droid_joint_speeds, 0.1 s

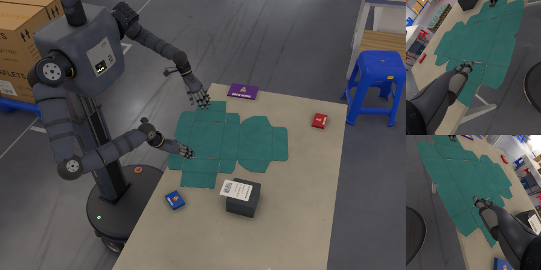R joints 37 34 -76 108 34 -61 22, 396 -47 53, -11 -14 -98, 63 76 -17, 30, tips 56 104 74, 27 145 96, 4 153 102, -18 145 97, -40 123 85. L joints -40 39 12 123 41 -56 -8, 284 345 53, -16 6 -99, -93 33 17, 30, tips 55 -104 75, 27 -143 97, 5 -154 102, -18 -145 97, -40 -120 88. Torso joints 822. Base. Camera 1104 -877 1264, -38 60 -71, 88 47 -7

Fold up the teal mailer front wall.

[0.00, 0.00, 0.00, 0.00, 0.00, 0.00, 0.00, 0.69, 0.000, 0.000, 0.000, 0.000, 0.000, 0.000, 0.000, 0.000, 0.000, 0.000, 0.000, 0.000, 0.000, 0.000, 0.000, 0.00, 0.00, 0.00, 0.00, 0.00, 0.00, 0.00, 0.69, 0.000, 0.000, 0.000, 0.000, 0.000, 0.000, 0.000, 0.000, 0.000, 0.000, 0.000, 0.000, 0.000, 0.000, 0.000, 0.000, 0.000, 0.000, 0.54]
